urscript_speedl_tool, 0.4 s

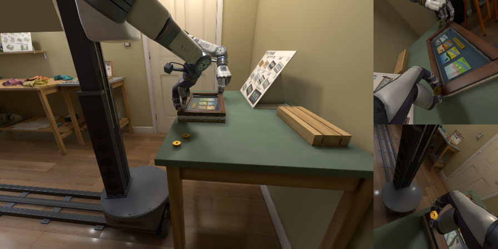R -32 216 682, 0 100 0, -52 0 85, 18, tips 16 30 124, 25 62 125, 6 62 125, -10 43 56, -22 42 51. L 192 217 996, 0 100 1, 2 -1 100, 18, tips 16 -30 124, 24 -62 125, 6 -63 125, -10 -42 56, -22 -42 51. Base. Camera 1078, -1 40 92, 100 3 0

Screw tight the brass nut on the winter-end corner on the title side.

speedl(in_tool([0.000, 0.000, 0.000, 0.00, 0.00, 0.00]), a=5) # right
rq_move(248) # right
set_thumb([0.000, 0.000, 0.000]) # right
set_index([0.000, 0.000, 0.000]) # right
set_middle([0.000, 0.000, 0.000]) # right
set_ring([0.000, 0.000, 0.000]) # right
set_little([0.000, 0.000, 0.000]) # right
speedl(in_tool([0.001, -0.002, -0.002, 0.01, 0.00, 1.89]), a=5) # left
rq_move(247) # left
set_thumb([0.000, 0.000, 0.000]) # left
set_index([0.000, 0.000, 0.000]) # left
set_middle([0.000, 0.000, 0.000]) # left
set_ring([0.000, 0.000, 0.000]) # left
set_little([0.000, 0.000, 0.000]) # left
set_base([0.000, 0.000, 0.000])
